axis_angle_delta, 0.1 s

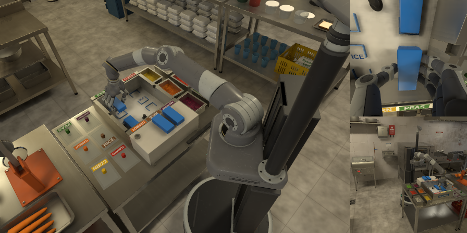R 757 -313 900, 12 4 -99, 56 82 10, 50, tips 0 -38 176, 30 35 178, 0 35 178, -30 35 178. Base. Camera 144 606 1929, 18 -64 -75, -98 -21 -5

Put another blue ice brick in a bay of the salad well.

position: 1.2 -0.8 -2.2; rotation: -0.71 -0.70 -0.02 1.0; gripper: 3.5; thumb: 0.0 1.8 -0.5; index: 0.0 -0.9 -0.2; middle: 0.0 -0.9 -0.2; ring: 0.0 -0.9 -0.2
base: 0.0 0.0 0.0
